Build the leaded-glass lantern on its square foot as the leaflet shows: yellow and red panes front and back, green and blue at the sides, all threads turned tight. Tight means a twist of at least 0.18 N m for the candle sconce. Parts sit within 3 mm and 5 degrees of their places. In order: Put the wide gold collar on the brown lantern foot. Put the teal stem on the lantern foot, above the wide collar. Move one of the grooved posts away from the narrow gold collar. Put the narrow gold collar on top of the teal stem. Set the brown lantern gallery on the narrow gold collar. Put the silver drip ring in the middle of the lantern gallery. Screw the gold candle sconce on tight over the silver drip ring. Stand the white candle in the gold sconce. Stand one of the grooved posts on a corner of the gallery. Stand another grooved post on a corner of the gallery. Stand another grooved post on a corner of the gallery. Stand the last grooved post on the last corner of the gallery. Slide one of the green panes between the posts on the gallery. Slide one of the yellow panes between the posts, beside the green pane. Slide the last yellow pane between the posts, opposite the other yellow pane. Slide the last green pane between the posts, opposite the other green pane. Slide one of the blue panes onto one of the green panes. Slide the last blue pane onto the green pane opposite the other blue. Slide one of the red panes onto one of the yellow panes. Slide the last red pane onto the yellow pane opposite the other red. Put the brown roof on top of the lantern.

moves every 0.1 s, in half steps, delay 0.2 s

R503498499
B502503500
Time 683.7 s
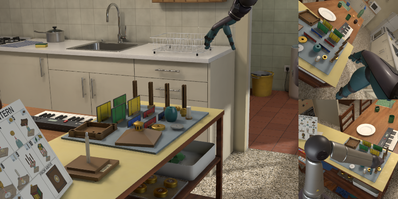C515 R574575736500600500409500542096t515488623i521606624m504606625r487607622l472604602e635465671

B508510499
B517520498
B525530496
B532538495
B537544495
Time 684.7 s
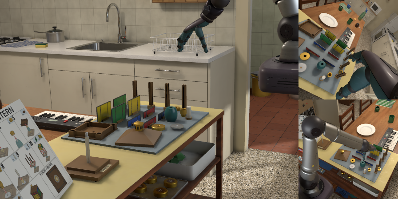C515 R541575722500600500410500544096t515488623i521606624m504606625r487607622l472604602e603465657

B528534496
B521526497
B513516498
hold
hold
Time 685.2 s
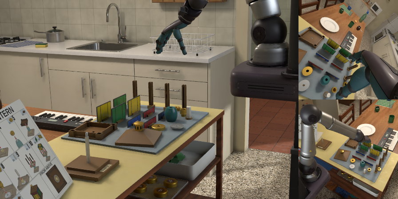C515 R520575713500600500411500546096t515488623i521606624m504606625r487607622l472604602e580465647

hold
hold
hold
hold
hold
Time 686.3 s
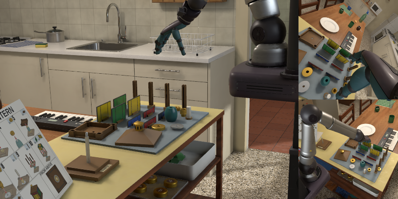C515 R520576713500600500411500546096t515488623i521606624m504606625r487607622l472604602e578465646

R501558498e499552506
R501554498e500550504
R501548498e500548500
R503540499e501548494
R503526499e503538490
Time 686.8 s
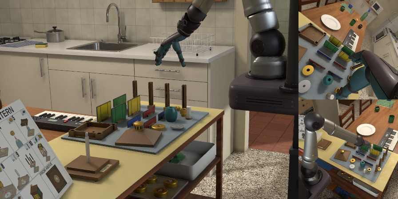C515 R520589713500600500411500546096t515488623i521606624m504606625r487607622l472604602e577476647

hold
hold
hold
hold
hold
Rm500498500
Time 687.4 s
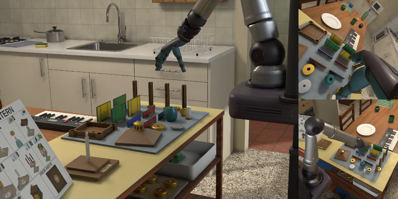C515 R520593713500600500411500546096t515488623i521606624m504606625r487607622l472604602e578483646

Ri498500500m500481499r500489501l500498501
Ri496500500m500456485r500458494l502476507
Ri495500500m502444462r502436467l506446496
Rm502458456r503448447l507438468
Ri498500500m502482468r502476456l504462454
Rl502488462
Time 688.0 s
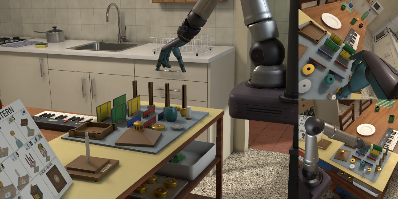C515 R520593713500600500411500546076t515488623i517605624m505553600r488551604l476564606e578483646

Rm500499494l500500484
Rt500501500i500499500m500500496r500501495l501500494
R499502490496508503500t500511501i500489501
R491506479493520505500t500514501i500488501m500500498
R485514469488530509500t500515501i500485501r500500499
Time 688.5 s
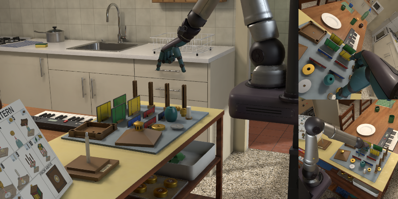C515 R520593713500600500411500546070t515489623i516604624m506544576r490540568l479539560e578483646

R483522465485536510500t500506501i500493501
R484530466484540512500t500519500i500480500m500500497r500500497l500501498
R483534468486542513500t500508500i500494500m500500499r500500499l500501500
R486534472488538514500t501520498i501483498m500500498r500500498l500500499
R491532475489534512500t500493500i500508500m500500502r500500501l500500501e499506518
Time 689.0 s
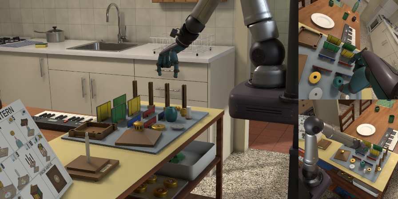C515 R516598706492599491425500567036t515511625i516580626m506544573r490540565l479539558e577483645

R494530478489530512500i499509500e484506507
R495532477490530513500t499488500l500500501e455510486
R492536477492530514500r500500501e432514469
R491540475492534514500e414520457
R487546474494538515500
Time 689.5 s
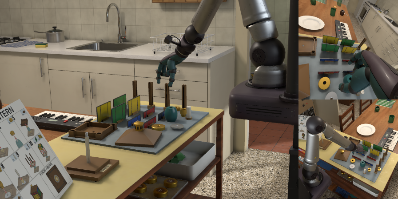C515 R513605701479597486445501583043t515508625i515586626m506544574r490540566l478539559e574484647

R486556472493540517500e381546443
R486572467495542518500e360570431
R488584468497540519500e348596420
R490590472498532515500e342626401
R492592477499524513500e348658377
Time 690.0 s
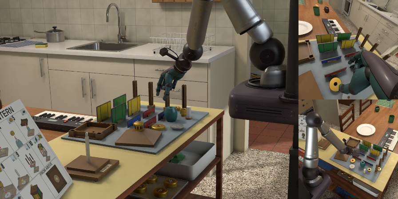C515 R509618694464593488471501596044t515507624i515587625m506544574r490540566l478539559e551492636

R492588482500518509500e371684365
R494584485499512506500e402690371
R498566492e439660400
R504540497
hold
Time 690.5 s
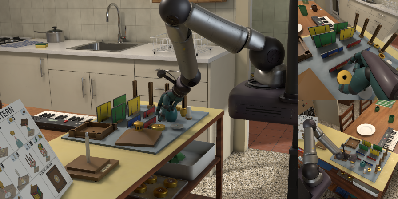C515 R506638690456589494486500599044t515507624i515587625m506544574r490540566l478539559e520526610

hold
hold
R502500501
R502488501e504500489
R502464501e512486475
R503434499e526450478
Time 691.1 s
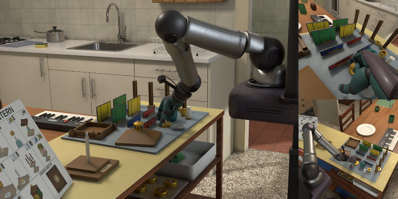C515 R506641690455589494487500599044t515507624i515587625m506544574r490540566l478539559e516538604

R503406499e545406488
R503388502e564374499
R503380502e586360506
R503378502e605354512
R502380501e628352525
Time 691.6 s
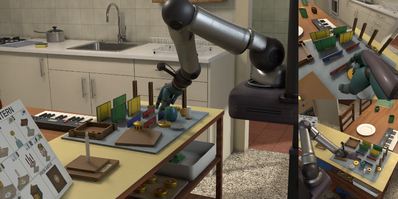C515 R506627689455589494487500599044t515507624i515587625m506544574r490540566l478539559e523525600

R503382502e649358537
R503386502e668368552
R502390501e687384571
R502392501e700406593
R501394503e695434594
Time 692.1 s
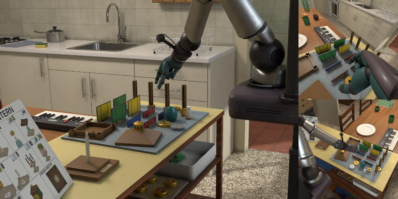C515 R506600690455589494487500599044t515507624i515587625m506544574r490540566l478539559e552493607

R503390502500500500500e677462577
R503382499
R504376497
R504380497
R503394499
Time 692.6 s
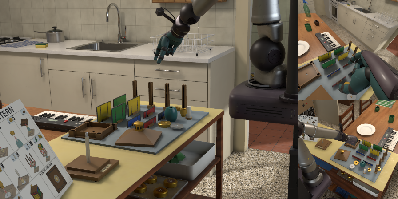C515 R506576690455589495487500599044t515507624i515587625m506544574r490540566l478539559e593478624

R501412498
R500442500
R500470500
hold
hold
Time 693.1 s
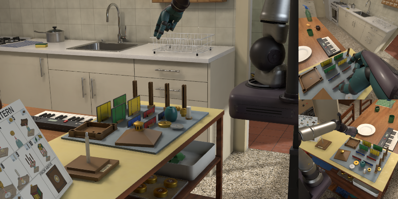C515 R507554690455589494487500599044t515507624i515587625m506544574r490540566l478539559e610479628

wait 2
R502498501
R500496504503500502500
R496492507506500506500
R493488508510500508500e503500504
R488484509511500509500e503500504
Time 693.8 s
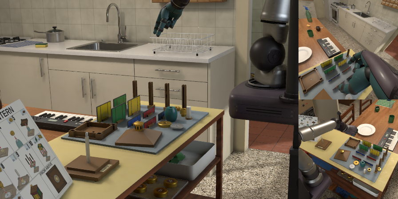C515 R506552690455589495487499599044t515507624i515587625m506544574r490540566l478539559e611479628

R485478510513500510500
R481474510517500511500
R476470507519498515500
R471468502519494515500
R466466495520490518500
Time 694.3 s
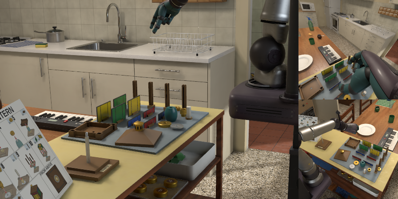C515 R502548692448586504487488598044t515507624i515587625m506544574r490540566l478539559e611480628

R463464489519486520500
R459466479516482520500
R456468469514478519500
R454474459513476518500
R455480450510472515500
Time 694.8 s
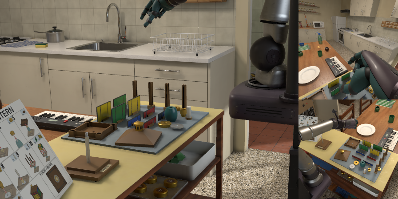C515 R493540690436577510481472594044t515507624i515587625m506544574r490540566l478539559e610479627

R458490440506468510500
R463498434501468507500e490498492
R471504436497468505500e492498489
R481504448492474502500e494498490
R494506462487478499500e498500492
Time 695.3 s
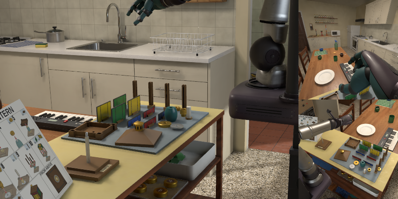C515 R483537677429570498463465586044t515507624i515587625m506544574r490540566l478539559e608479626

R503508474482484495500
R512516486480490491500
R518522492480496487500e498500492
R525528500481502480500e498500492
R533532511483506477500e498500492
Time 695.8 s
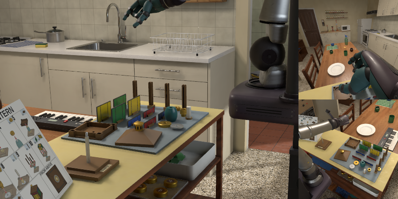C515 R482539670432571481451476584044t515507624i515587625m506544574r490540566l478539559e607479624

R538534521486512476500e497500494
R541532529488516477500e497500494
R543530533490522476500e497500494
R545526539492524477500
R546522541496526479500
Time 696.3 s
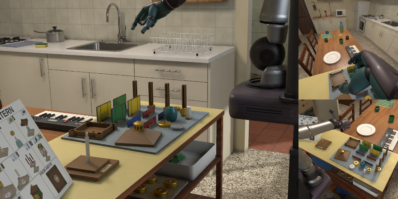C515 R490547673443579476455494589044t515507624i515587625m506544574r490540566l478539559e607479622

R546518546499526481500
R544514545503526483500
R539510542503524486500
R534504537504522489500
R530502533504520493500
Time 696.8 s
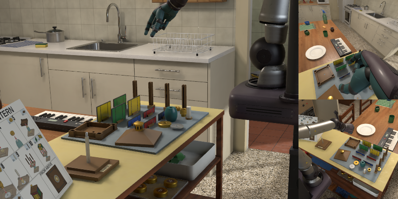C515 R500552682452586485473501596044t515507624i515587625m506544574r490540566l478539559e606479620

R526500528503516495500
R521500521503512495500
R513498514502508497500
hold
hold
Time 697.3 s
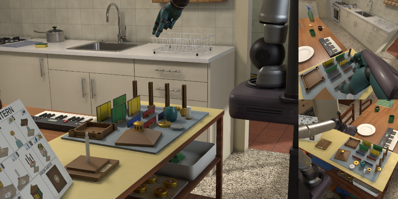C515 R506553689455589493486500599044t515507624i515587625m506544574r490540566l478539559e605479620

hold
hold
hold
R504500500
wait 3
R504516505501500494500
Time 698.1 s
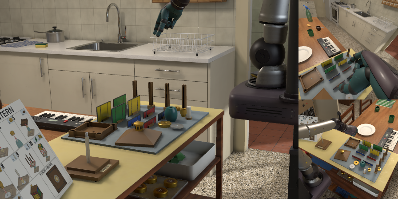C515 R506553690455589494487500599044t515507624i515587625m506544574r490540566l478539559e606479620

R506538510502500488500
R507572513503500479500
R507598516503502474500
R507616516504502468500
R506622515504500468500
R506622515505500466500
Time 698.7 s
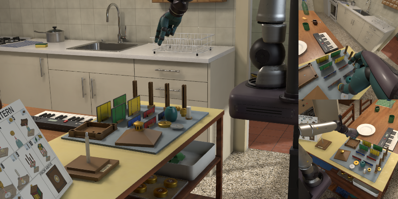C515 R508563692465594495487500599044t515507624i515587625m506544574r490540566l478539559e599478623

R506622515505500466500e394518547
R506622515505500466500
R505622512504500468500
R507622513505500471500
R508624511504500472500
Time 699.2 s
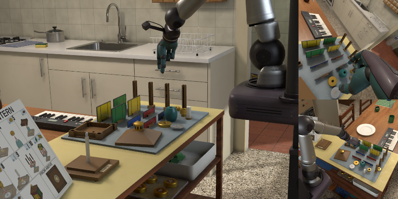C515 R509591695491600499487500599044t515507624i515587625m506544574r490540566l478539559e577481634

R508624511505500475500
R506624510504500477500
R506622510503500481500
R506618510502500485500e399584522
R507604508501500489500e418578516
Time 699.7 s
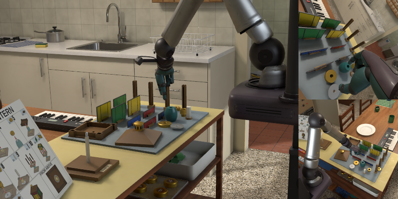C515 R511619698512599502487500599044t515507624i515587625m506544574r490540566l478539559e550493641

R506582506e437566511
R503550502502500497500e461542504
hold
hold
hold
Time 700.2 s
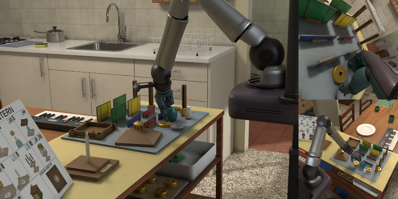C515 R512641699521598503487500599044t515507624i515587625m506544574r490540566l478539559e533509644

R502510501499500502500
R503522499
R503528499
R503526499
R502516501
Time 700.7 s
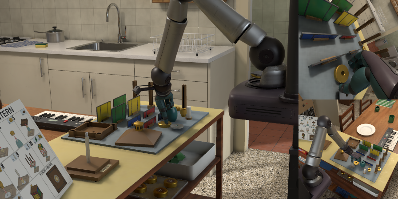C515 R512643699520598503487500599044t515507624i515587625m506544574r490540566l478539559e531511645

hold
hold
hold
Rt500506500i500496500
hold
Ri500496500
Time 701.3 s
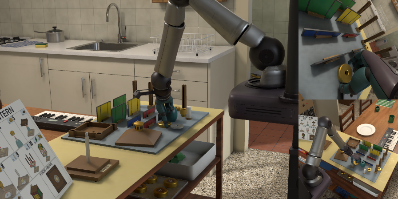C515 R512647699520598503487500599044t515507624i515587625m506544574r490540566l478539559e529514644

Rt500504500i500495500
Ri500495500
Rt500498500i500495500
Rt501503500
Rt501510499i501490499m500500497r500500498l501500498
R503500499t501518498i502485498r500500497
Rt501518498i502484498m500500497l501501497
Rt501519497i502482497m500500497r500500497
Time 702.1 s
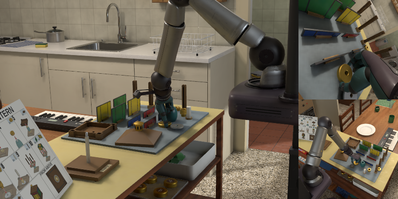C515 R512647699520598503487500599034t515512624i515579626m506544574r490540566l478539559e529514644

Rm500500497r500500497l501500498
R501496498m500500497l500500498
R497478494499498502500m500500497r500500497l500500498
R488458480499496502500
R472438455500488500500m500500497r500501497l500501498
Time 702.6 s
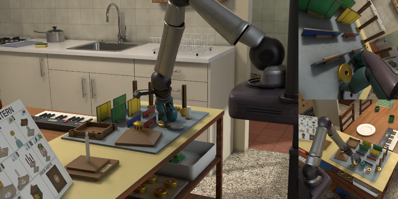C515 R512646699520598503487500599032t515514624i515579625m506544568r490540561l479540555e529514644

R456426430500482500500
R442428411500474500500m501500497r500501498l500501498
R436436401500470500500e537456461
R433444394500464500500m500501498r500501498e532464463
R431450393500462500500e527470464
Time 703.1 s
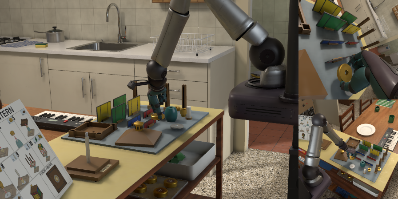C515 R503633686519598505475500597032t515514624i515579625m506544564r490541558l478541552e536504638

R432454392500458500500e524476465
R432458392500456500500r499501499l500501499
R432460392500454500500
R434462392500454500500
R434464392499454502500
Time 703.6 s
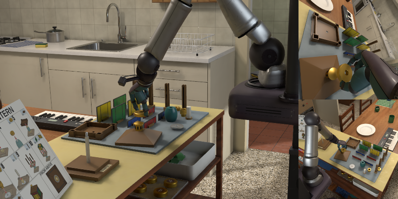C515 R487623662517598511446500584033t515514624i515579625m506545563r490542556l478542551e542497630

R436468393499454502500
R436470393500454500500
R437472392500454500500
R435472391500454500500e491508491
R434474388497456501500
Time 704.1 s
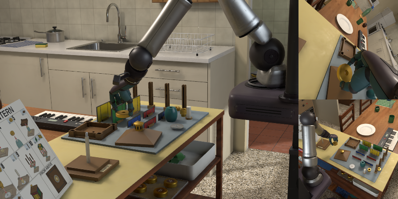C515 R472616638513598517420500560033t515514624i515579625m506545563r490543556l478542551e544495624

R432476387497456501500
R432478387499458502500
R433484385499460502500
R436490389499464502500
R447502406499472502500
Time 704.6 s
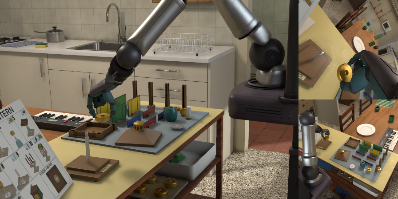C515 R456611613506598520405500530033t515514624i515579625m506545563r490543556l478542551e541498621

R459510429499482502500
R478510461499490502500
R492504482
hold
hold
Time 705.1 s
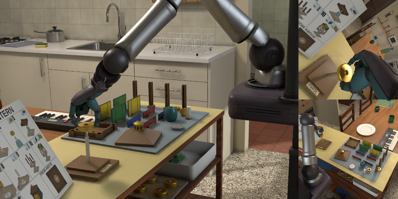C515 R446613596503598521401500514033t515514624i515579625m506545563r490543556l478542551e534505617

hold
hold
R503496502
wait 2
R504502505e493504508
R506510506
R505518507
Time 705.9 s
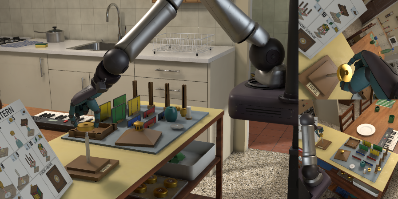C515 R446613596502598520401499513033t515514624i515579625m506545563r490543556l478542551e534505616

R503522504
R502528501496500500500
R503532502490500501500
R504532505482500504500
R505528507475500504500
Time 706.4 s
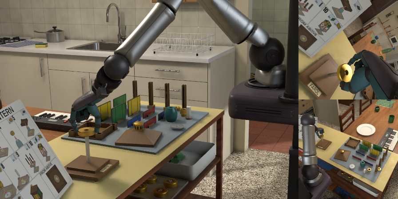C515 R446618596502598519401500513033t515514624i515579625m506545563r490543556l478542551e532507617

R505524507470500504500
R503520506468500505500
R503518506468500505500
R503516506468500505500
R503514506470500504500e497506494
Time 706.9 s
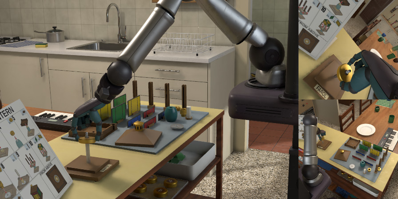C515 R446625597500600499401500513033t515514624i515579625m506545563r490543556l478542551e531508620

R507516508474500502500e491512525
R508516507476500503500e482524586
R507520508473500503500
R505520507469500506500
R503526506467500507500
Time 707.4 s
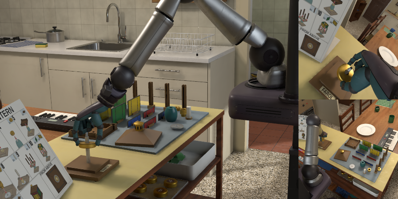C515 R447629597498598478401501513032t514515624i515580625m506545563r490543556l478542551e529510625

R503532506469500506500
R502542505475500504500
R503548504482500504500
R502546501
R502534501
